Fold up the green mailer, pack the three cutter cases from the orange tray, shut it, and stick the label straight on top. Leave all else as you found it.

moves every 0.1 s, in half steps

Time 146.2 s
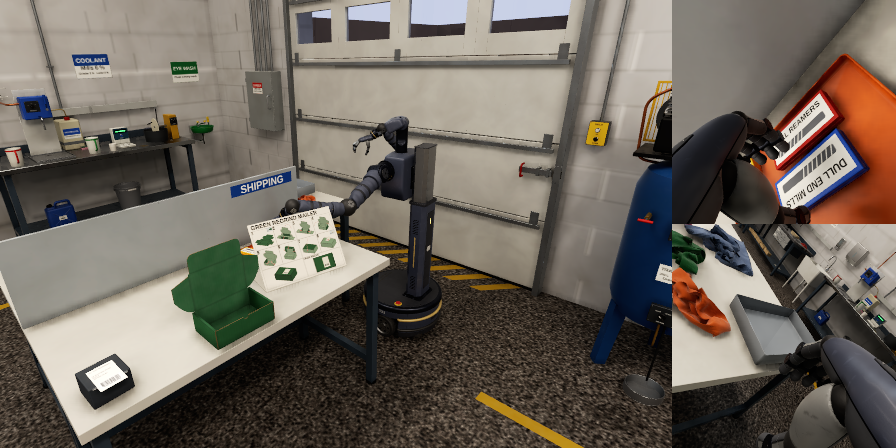C523 R539666966474597500403474497066t515506624i521587626m504587625r487587621l473588610e626681992 L417727737481596479575500433060t515491624i521416625m504416625r487415622l473413609e512694759

L502542502
L502534500
L500528500
L500522502
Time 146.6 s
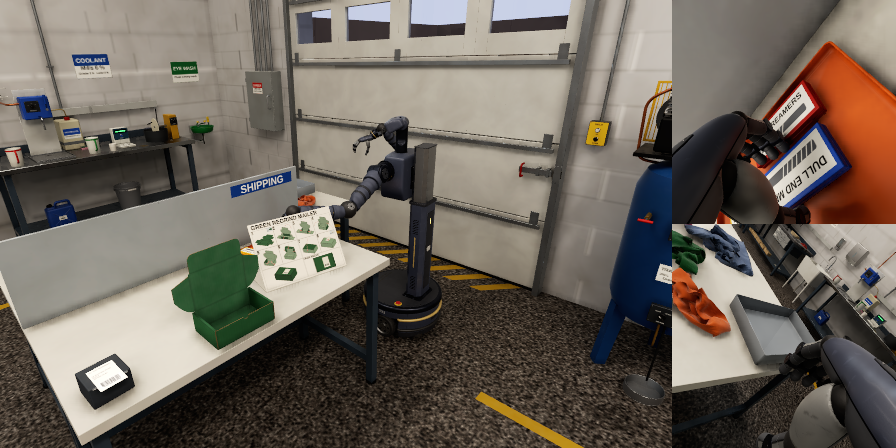C523 R539666966474597500404474497066t515506624i521587626m504587625r487587621l473588610e626681992 L417736737481596479575500433060t515491624i521416625m504416625r487415622l473413609e512698760

L500512502
L500504500
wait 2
Lt500495500i500505500m500505500r500505500l500506500
hold
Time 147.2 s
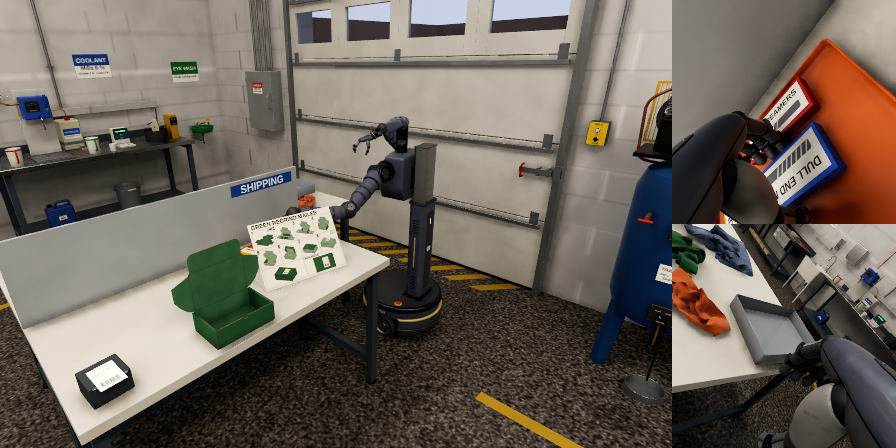C523 R539666966474597500404474497066t515506624i521587626m504587625r487587621l473588610e626681993 L417737737481596479575500433058t515490624i521417625m504417625r487416622l473415609e513698761

Lt500495500i500505500m500505500r500505500l500506500
Lt500496500i500505500m500499500r500505500l500506500
Lt500501500i500505500r500505500l500506500
Lt500501500i500505500r500505500l500506500
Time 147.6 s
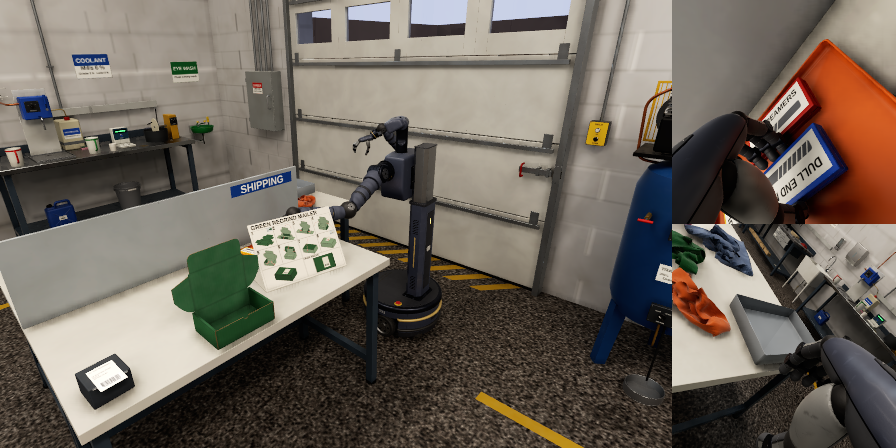C523 R539666966474597500404474497066t515506624i521587626m504587625r487587621l473588610e626681993 L417737737481596479575501433052t515487624i521420625m504419626r487423622l473424609e512698761

Lt501485498i500507499m500505499r500502500l499500500
Lt503467493i500515498m501510498l500498500
Lt504454485i500523495m501513497
Lt504457485r500502500
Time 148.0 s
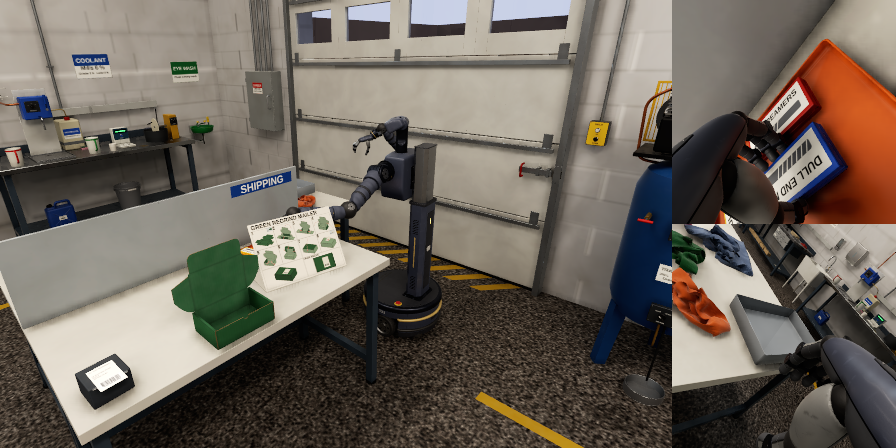C523 R539666966474597500404474497066t515506624i521587626m504587625r487587621l473588610e626681993 L417737737481596479575501433048t516483624i521420625m504420625r487424622l473424609e513698761

L500492500t503457484i499527494m500516496r500505499l500502500
L500470500
L506446506498502500500r501508498
L519432519494506500500e521492483
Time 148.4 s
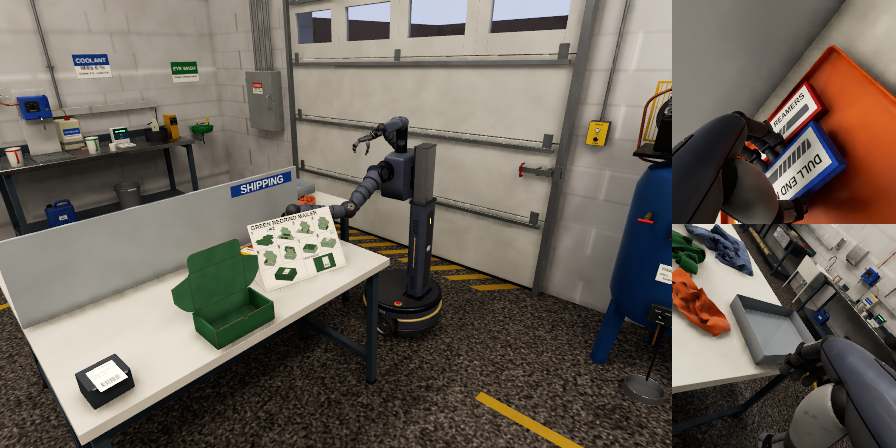C523 R538666966474597500403474497066t515506624i521587626m504587625r487587621l473588610e626681993 L417732738481596479574500433047t516483624i520420625m504420625r487425622l473425609e513697760

L539440541488514501500e539516482
L560466564482520503500e561546488
L575486577478524503500e571556492
L581492581478526503500e570550494
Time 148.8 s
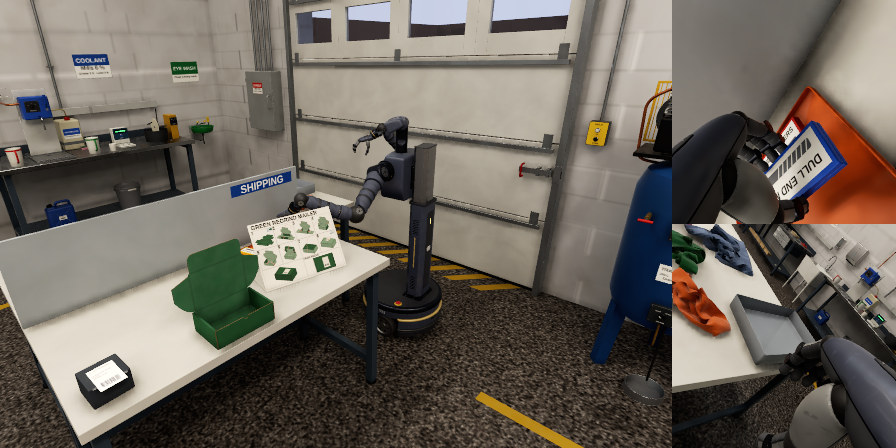C523 R539666966474597500403474497066t515506624i521587626m504587625r487587621l473588610e626681992 L429723750476592469564491424047t517483624i520420625m504421625r487425621l473425609e525705757

L581492583478528505500
L581492583476528504500
L579494583476528502500
L579494581478526503500t501457484i500527494
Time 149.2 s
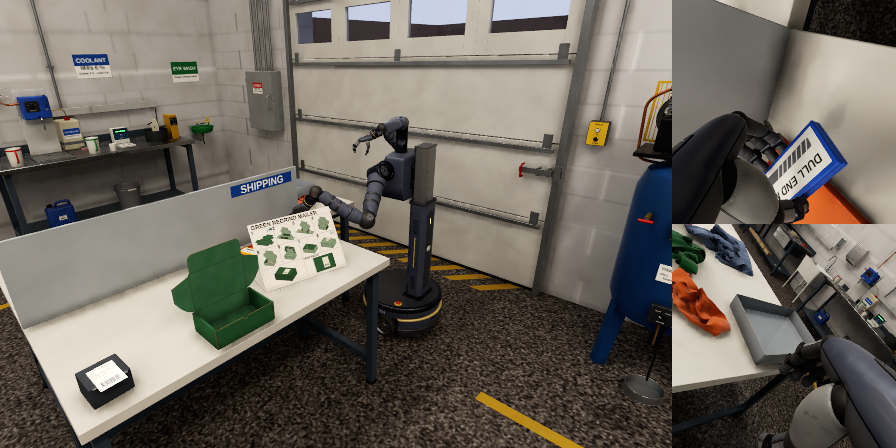C523 R539666966474597500403474497066t515506624i521587626m504587625r487587621l473588610e626681993 L446721767466584459548478415047t517483624i520420625m504421625r487425621l473425609e539712756

L573490585486526499500
L562484588499522490500
L552478592511518483500
L544474595521518477500
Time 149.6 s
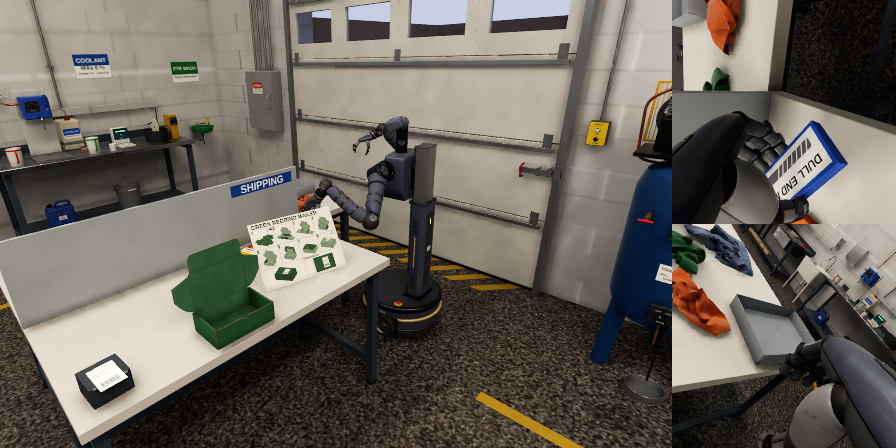C523 R539666966474597500403474497066t515506624i521587626m504587625r487587621l473588610e626681993 L460718786463585462532473409047t517483624i521420625m504421625r488425621l473425609e542713756

L540472597526516474500
L540470597526516474500t500457484
L540472597526516474500e458480501
L540472595526516476500
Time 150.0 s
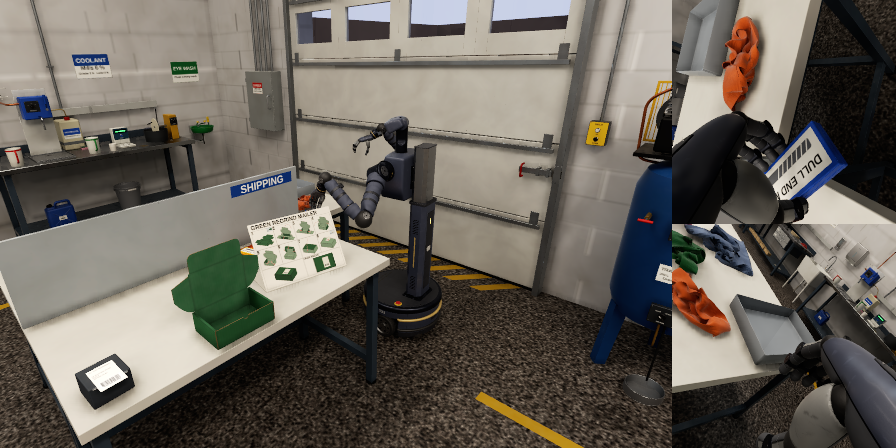C523 R539666966474597500403474497066t515506624i521587626m504587625r487587621l473588610e626681992 L470713808477596482517486402047t516483624i521421625m504421625r488425622l473425609e532710757

L540472595526516476500
L540472597526514474500
L538472597526514474500
L538472597526516474500
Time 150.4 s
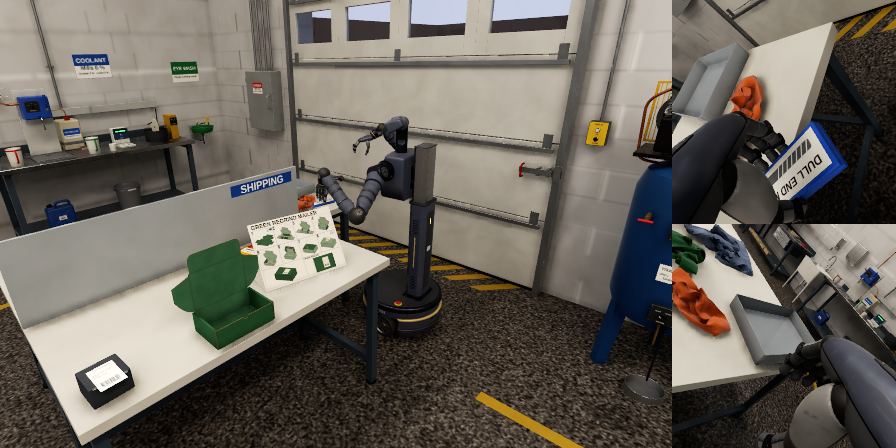C523 R539666966474597500403474497066t515506624i521587626m504587625r487587621l473588610e626681992 L479707829495600501504501400047t516483624i521421625m504421625r488425622l473425609e523705758

L540474597528516474500
L540474597528514476500e461470508
L538472599526514476500e457464507
L538474597526516474500e453462513
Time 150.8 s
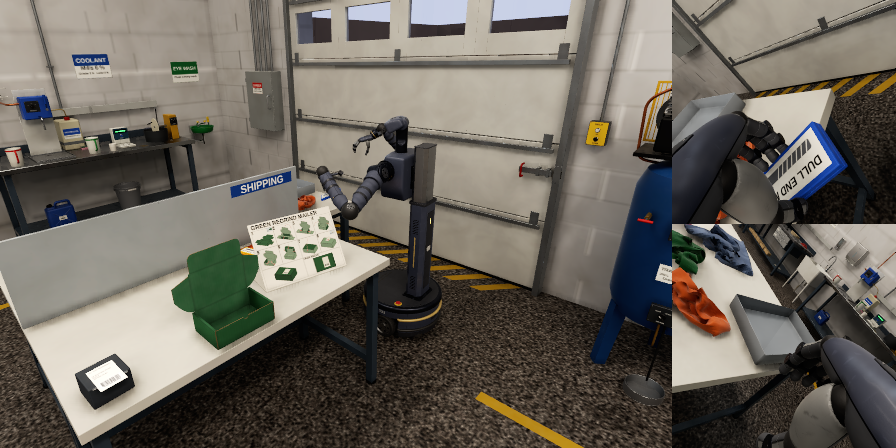C523 R539666966474597500403474497066t515506624i521587626m504587625r487587621l473588610e626681993 L489702851514597518494519402047t516483624i521421625m504421625r488425622l473425609e514699760

L534474594526512476500
L530472590521506479500
L519470575513498487500
L505472554502486496500
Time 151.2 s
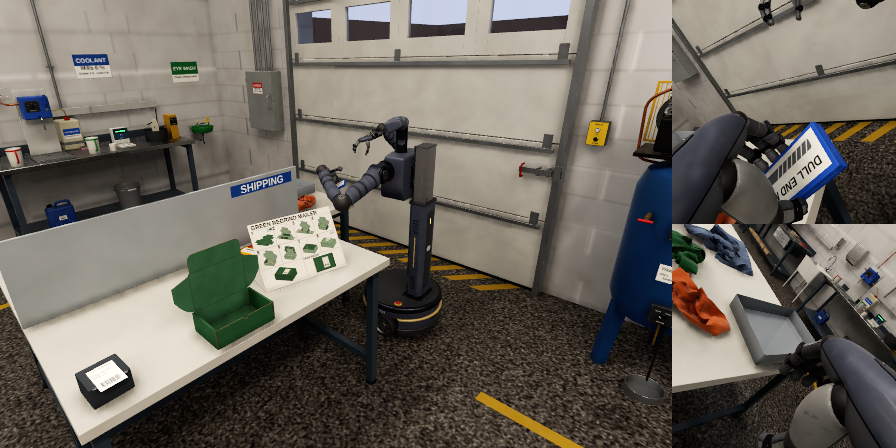C523 R539666966474597500403474497066t515506624i521587626m504587625r487587621l473588610e626681993 L497696870529591530493533406047t515483624i521421625m504421625r488425622l473425609e504687763

L493472540496478504500
L488472533492474505500e475468514
L488470531492472507500e470508534
L488470535492474507500t500457484r501507499e461526552
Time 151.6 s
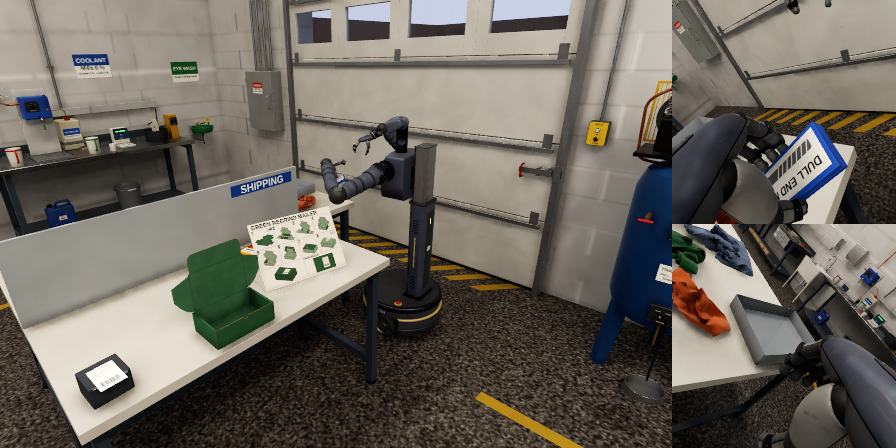C523 R539666966474597500404474497066t515506624i521587626m504587625r487587621l473588610e626681993 L495691877521594528508527404047t515483624i521421625m504421625r487425622l473425609e497680767

L487470539488472507500
L489466543486468507500
L489464545485464509500
L489462545485464509500
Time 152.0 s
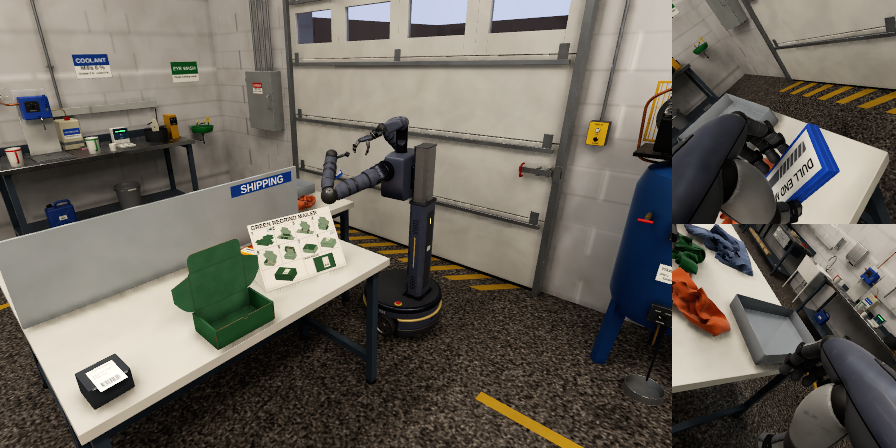C523 R539666966474597500403474497066t515506624i521587626m504587625r487587621l473588610e626681993 L492684886510597522529518406046t508482623i522421626m504422625r488430621l473425609e486685785

L489462545485466509500t509458485r499500500
L487462545485466509500t511458485i499527493r499497501
L489464547485466509500
L491464546485466509500t511458485r500499500e476450597
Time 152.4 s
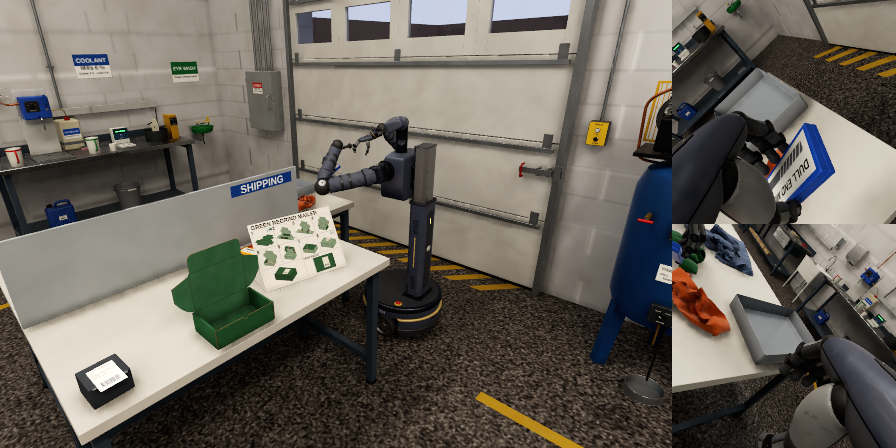C523 R539666966474597500403474497066t515506624i521587626m504587625r487587621l473588610e626681993 L489678895500599513549511414046t509482624i522420626m504422625r488430621l473425609e477678809

L494474530492478507500e488458559
L497488510498492504500t510458485r500502500e497480518
hold
hold
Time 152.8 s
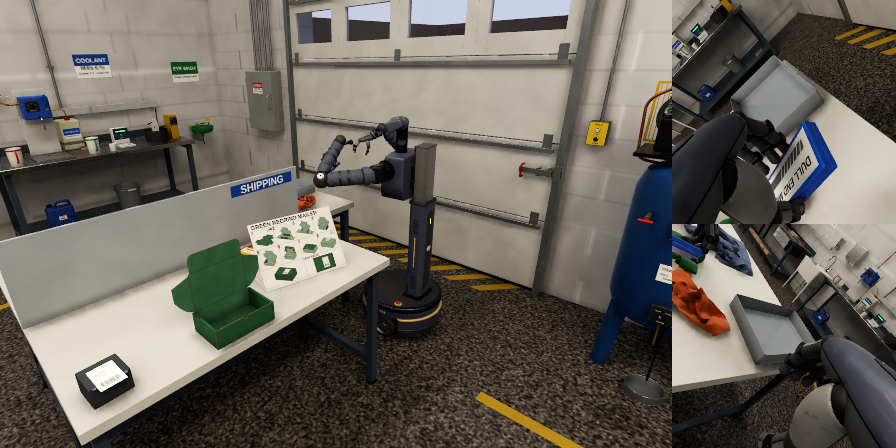C523 R539666966474597500404474497066t515506624i521587626m504587625r487587621l473588610e626681993 L488673900495600507560509421046t513482624i522420626m504423625r488430621l473425609e475673817

Lt508457484i498528493m500512497r500497500
hold
hold
L502498500t507457484r500504499
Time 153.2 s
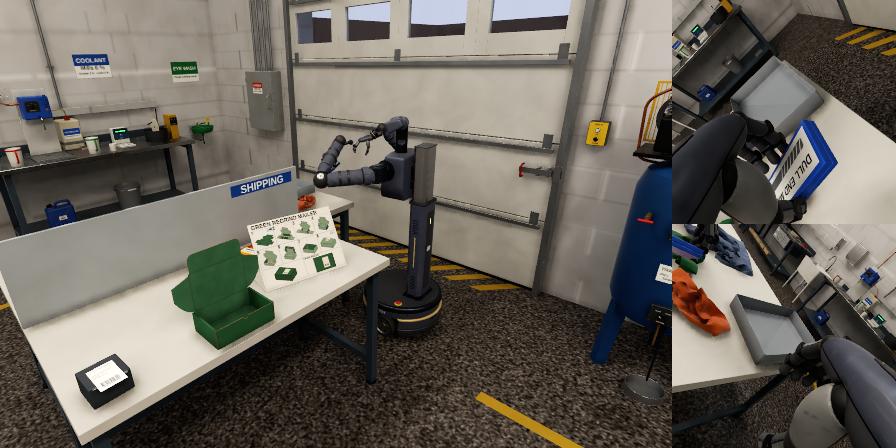C523 R539666966474597500403474497066t515506624i521587626m504587625r487587621l473588610e626681993 L488674900495600507560509421046t515482624i522420626m504423625r488428621l473425609e475673817

hold
hold
Lr500498501
hold
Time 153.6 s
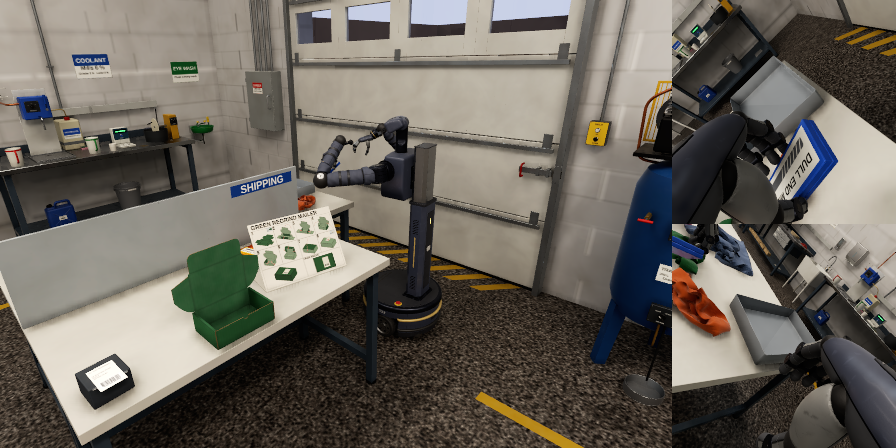C523 R539666966474597500403474497066t515506624i521587626m504587625r487587621l473588610e626681993 L488674900495600507560509420046t516482624i522420626m504423625r488432621l473425609e475673817

Lr500496501
hold
Lr500501500
Lr500504499
hold
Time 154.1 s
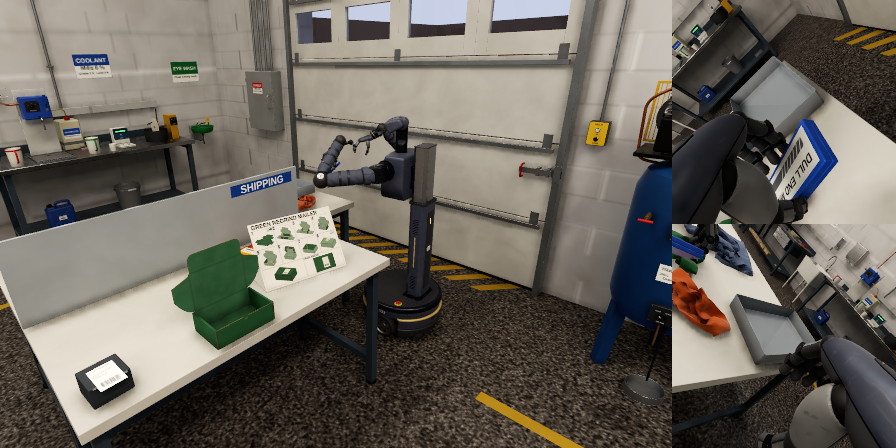C523 R539666966474597500403474497066t515506624i521587626m504587625r487587621l473588610e626681993 L488674900495600507560509420046t516482624i522420626m504423625r488431621l473425609e475673817

Lr500498500
hold
B500500504
Lr500503500 B500500509
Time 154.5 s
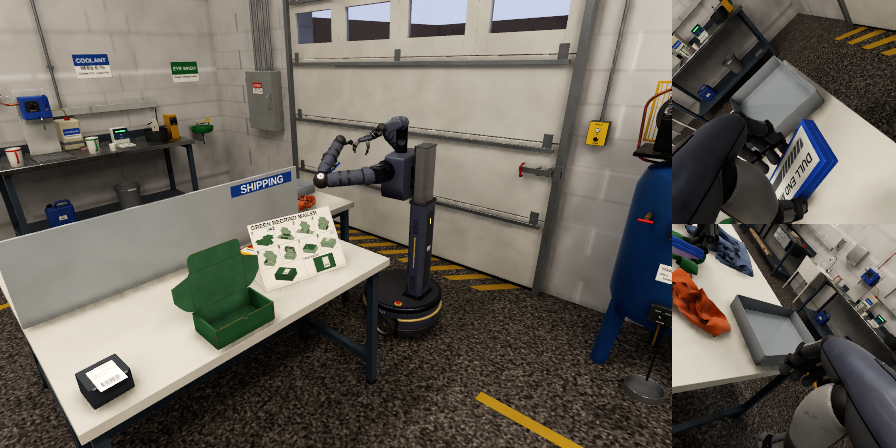C523 R538666966474597499404474496066t515506624i521587626m504587625r487587621l473588610e626681993 L488674899495600507561509421046t516482624i522420626m504423625r488428621l473425609e475673817

Lr500505499 B500500516
Lr500502500 B500500521
Lr500496501 B500500526
L500498498 B500500531
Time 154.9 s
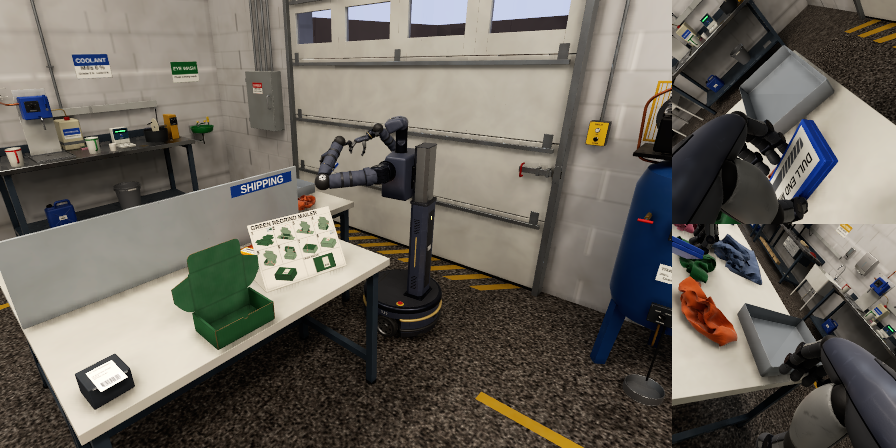C523 R531666961474597498404474490066t515506624i521587626m504587625r487587621l473588610e618681994 L485674891494600507566509425046t516482624i522420626m504423625r487429622l473425609e478673809

R500500498 B500500536
Lr500501499 B500500541
Li498529493r500503499 B500500546
B500500550
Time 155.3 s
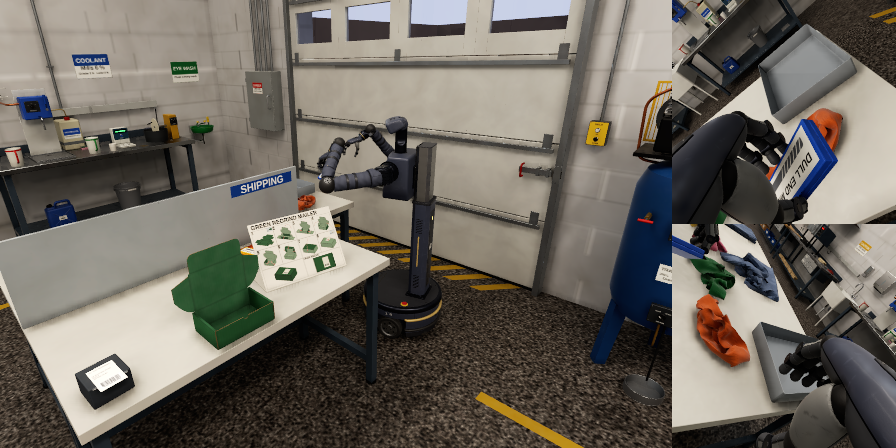C523 R517666950475597494406474477066t515506624i521587626m504587625r487587621l473588610e601681994 L481674875494600506575509434046t516482624i521420626m504423625r488430621l473425609e485673793

L500498498 B500500554
Lr500499500 B500500558
R498498498 B500500562
B500500566
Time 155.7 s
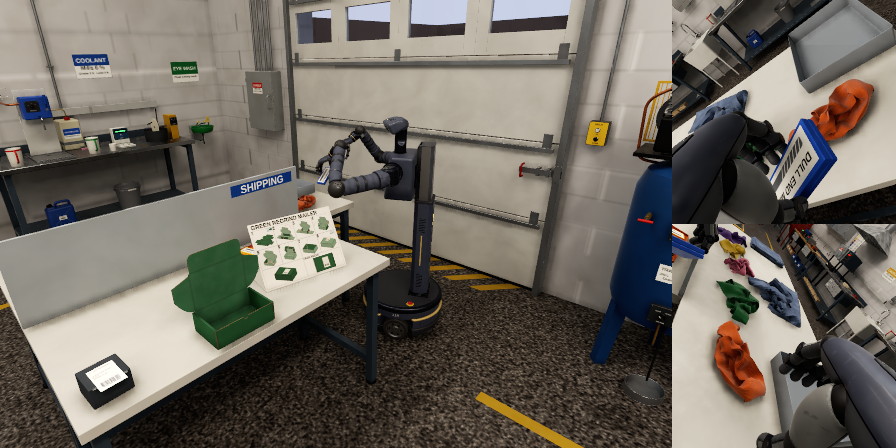C523 R502666932476597490412474461066t515506624i521587626m504587625r487587621l473588610e576681991 L480673852493600505586509449046t516482624i521420626m503423625r487429621l473425609e497673773

Lt504458484r500501500 B500500570
B500500573
L502498498 B500500575
B500500577
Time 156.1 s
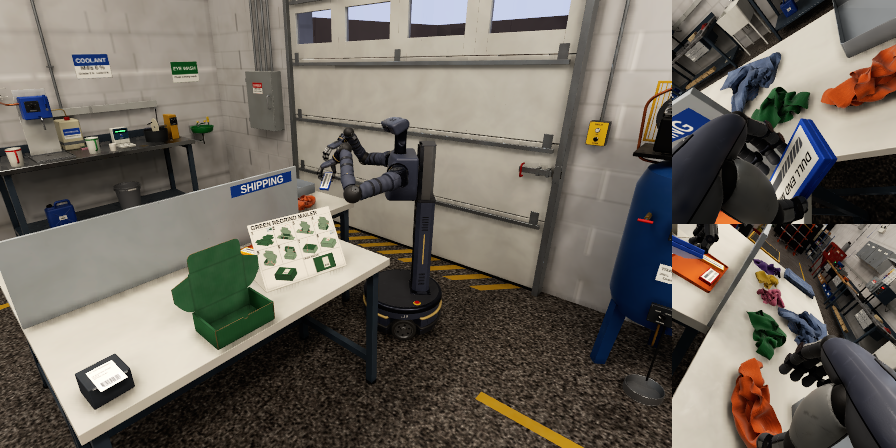C523 R487666907479597485423474442066t515506624i521587626m504587625r487587621l473588610e547681981 L484673824492600503595509470046t516482624i521419626m503423625r488430621l473425609e519673751

Lr500499500 B500500579
B500500581
B500500583
B500500585
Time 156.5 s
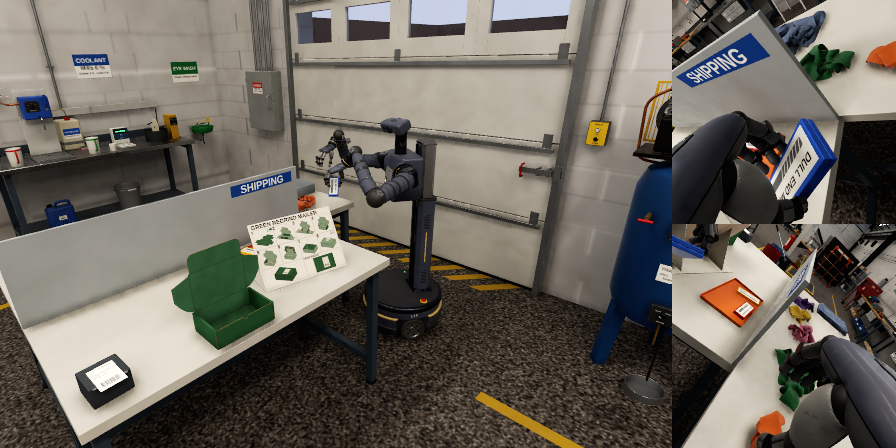C523 R478666876484597480440474424066t515506624i521587626m504587625r487587621l473588610e518681963 L496673794491600501599509494046t516482624i521419626m503423625r487429621l473425609e547673733

Lt503458484r500502500 B500500585
B500500585
Lr500501500 B500500585
Lt504458485r500497501 B500500586
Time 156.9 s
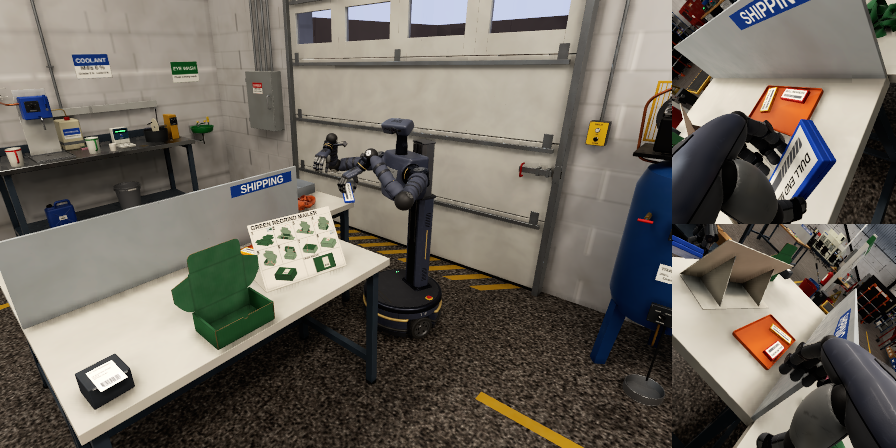C523 R478666842489597476461474411066t515506624i521587626m504587625r487587621l473588610e493681936 L516673768491600499598509520046t515482624i521419626m503423625r488431621l473425609e581673722

B500500585
B500500584
B500500582
B500500580
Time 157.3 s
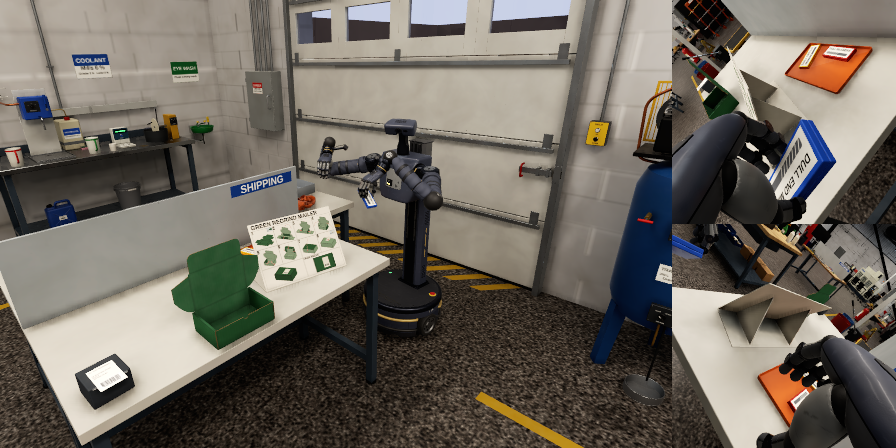C523 R485666810496597474485474405066t515506624i521587626m504587625r487587621l473588610e477681905 L541673748492600496589509544046t514482624i521420626m503423625r487428622l473425609e616673720

Lt505458485r500501499 B500500578
B500500576
B500500573
Lr500503500 B500500570
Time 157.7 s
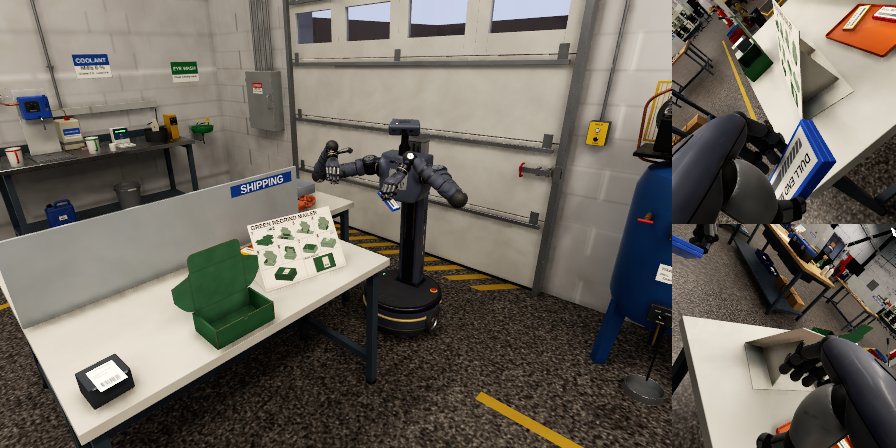C523 R499666784502597474507474404066t515506624i521587626m504587625r487587621l473588610e469681874 L567673736493600495577509563046t514482624i521419626m503423625r488429621l473425609e647673726

R500500502 B500500567
Lr500501500 B500500563
Lr500496500 B500500559
B500500555
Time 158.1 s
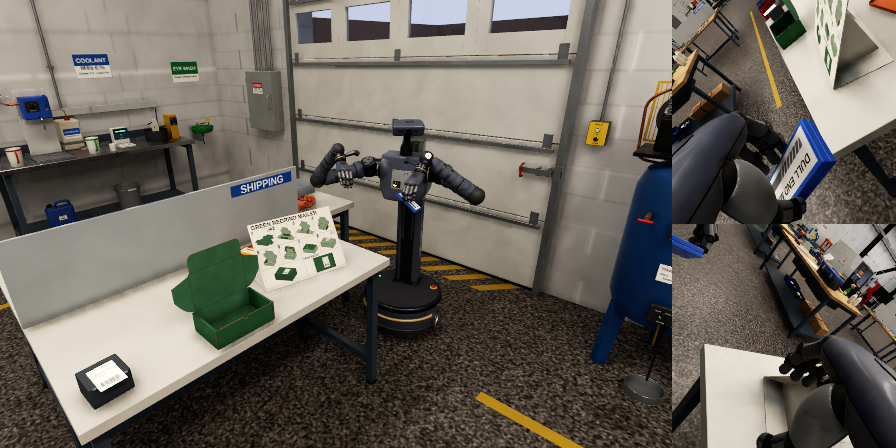C523 R515666765506597475525474407066t515506624i521587626m504587625r487587621l473588610e468681847 L591673731494600493563509577046t514482624i521420626m503423625r487429621l473425609e672673737

B500500552
Lr500505499 B500500547
L498498500 B500500542
B500500537
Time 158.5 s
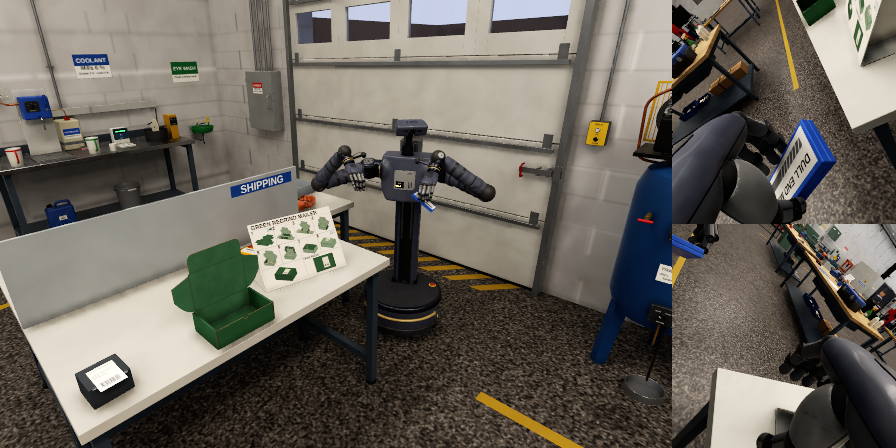C523 R528666753510597476538474411066t515506624i521587626m504587625r487587621l473588610e471681827 L608673730495600493552509585046t514482624i521419626m503423625r488432620l473425609e689673748

R498500502 Lr500496501 B500500532
B500500527
B500500521
Lr500502500 B500500516
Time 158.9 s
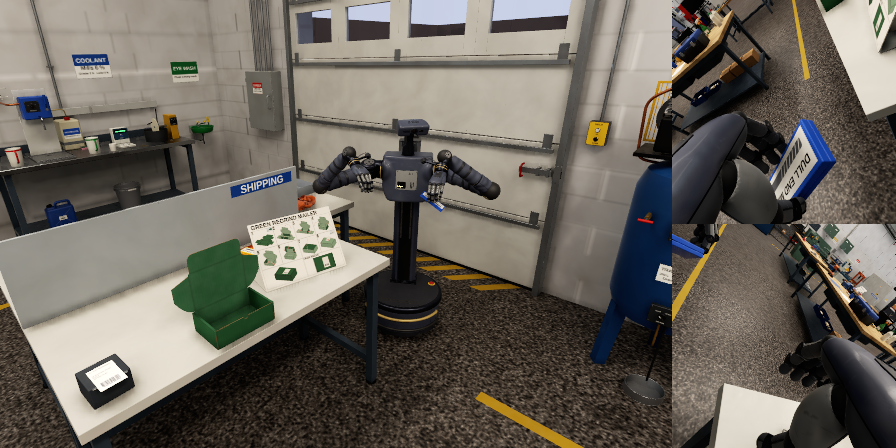C523 R536666747512597477545474415066t515506624i521587626m504587625r487587621l473588610e474681815 L618673731496600492545509589046t514482624i521420626m503423625r487428621l473425609e697673755

R498500502 L498500502r500505499 B500500511
Lt506458485r500503499
Lr500497500
hold
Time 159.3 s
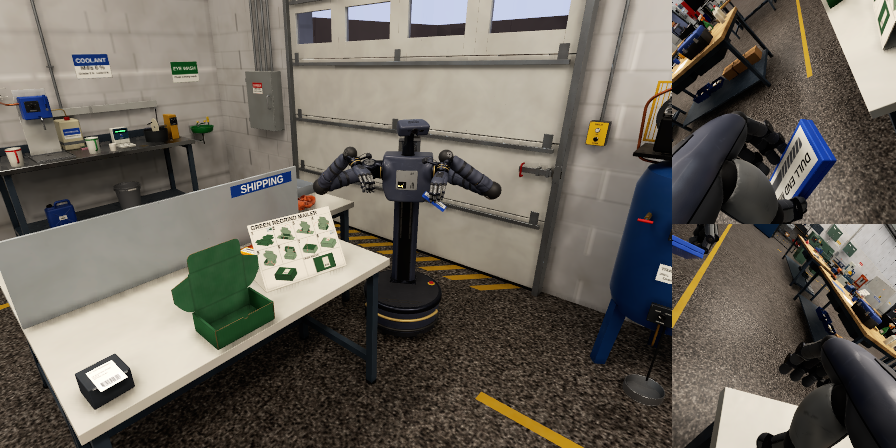C523 R538666747512597477546474415066t515506624i521587626m504587625r487587621l473588610e474681813 L619674731496600492544509589046t515482624i521419626m503423625r487430621l473425609e699673757

Lt505458485r500498501
L500498500r500505499
hold
Lr500499500
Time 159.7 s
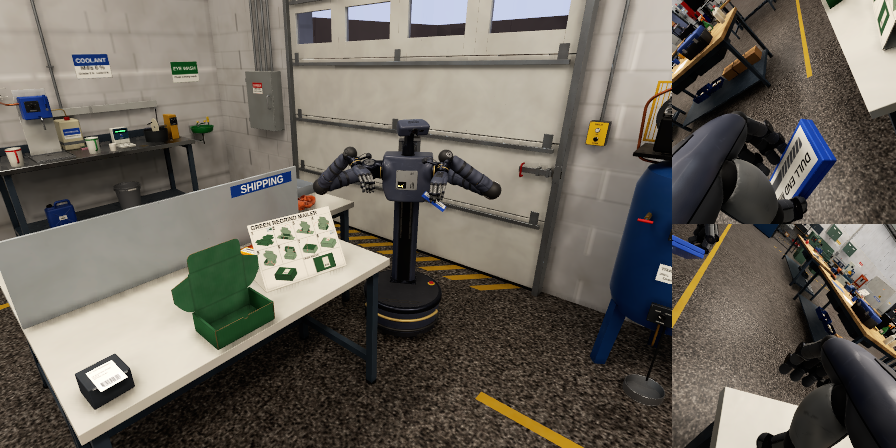C523 R538666747512597477546474415066t515506624i521587626m504587625r487587621l473588610e474681813 L619674731496600492544509589046t515482624i521419626m503423625r487433620l473425609e699673757

Lr500495501
hold
Lr500501500
Lt504458485r500505499
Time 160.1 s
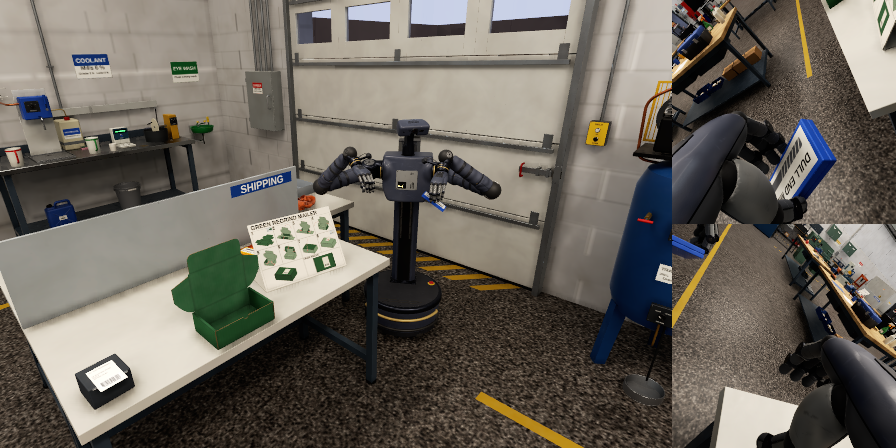C523 R538666747512597477546474415066t515506624i521587626m504587625r487587621l473588610e474681813 L619674731496600492544509589046t515482624i521419626m503423625r487429621l473425609e699673757

B504500500
Lr500499500 B515500498
Lr500495501 B529500497
B541500495
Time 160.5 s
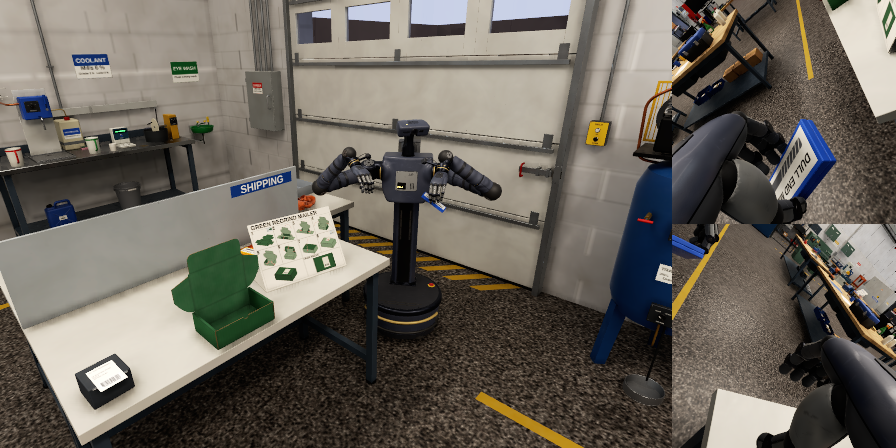C523 R536665740512596476546474415066t515506624i521587626m504587625r487587621l473588610e473681807 L617673724496600492545509589046t515482624i521419626m503423625r487429621l473425609e697673750

Lr500501500 B551500494
Lr500505499 B557500492
B560499492
Lr500498500 B559499492
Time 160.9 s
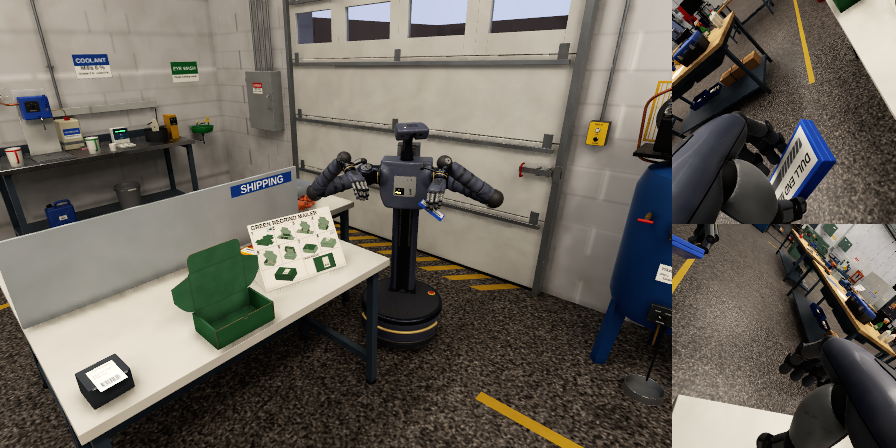C523 R527666716511597477543474414066t515506624i521587626m504587625r487587621l473588610e467681787 L608674698496600492547509588046t515482624i521419626m503423625r487433620l473425609e690673725

B554500495
B545500497
Lr500502500 B534500496
Lr500504499 B520500497
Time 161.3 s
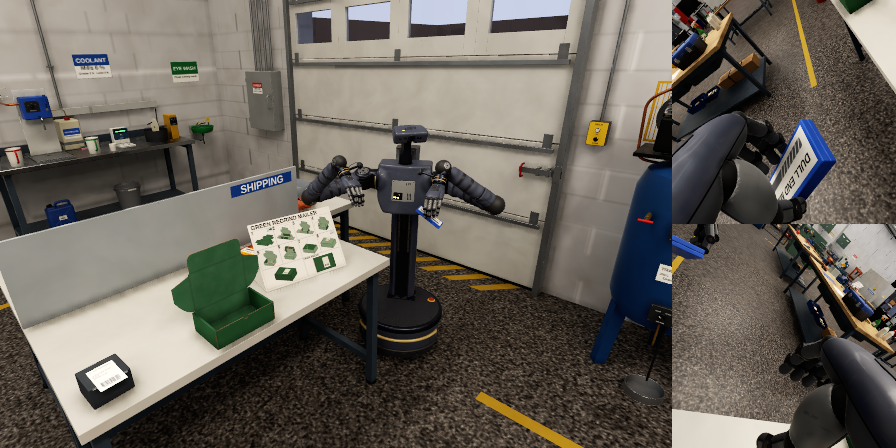C523 R522666699511597477543474413066t515506624i521587626m504587625r487587621l473588610e462681769 L603674680496600493548508588046t515482624i521419626m503423625r487430621l473425609e684673704

hold
Lr500497501
hold
hold
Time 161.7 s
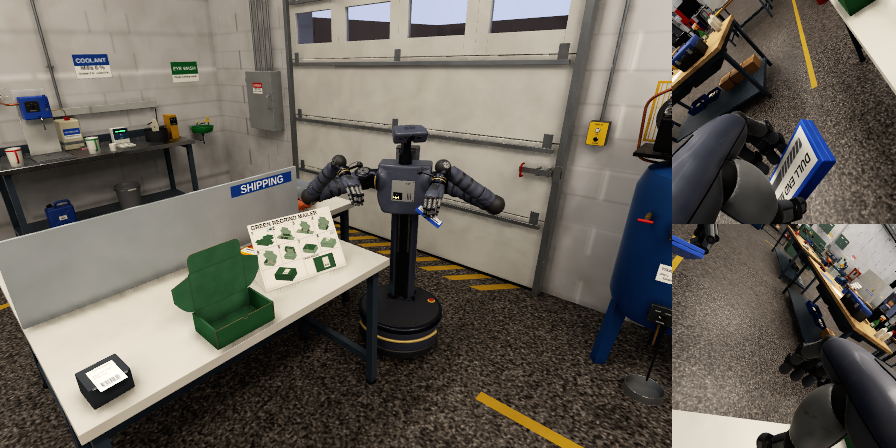C523 R522666699511597476542474413066t515506624i521587626m504587625r487587621l473588610e461681768 L603673680495600492548509587046t515482624i521419626m503423625r487429621l473425609e683673702

Li499529492r500501500
hold
hold
Lr500498500
